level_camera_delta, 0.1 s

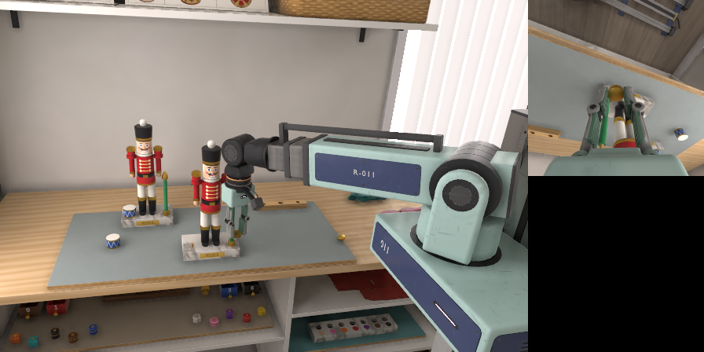R -40 576 995, -1 100 0, -81 0 -58, 25. Base. Camera 705, 2 38 92, 100 -6 0

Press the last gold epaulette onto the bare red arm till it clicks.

R508440518500455499475
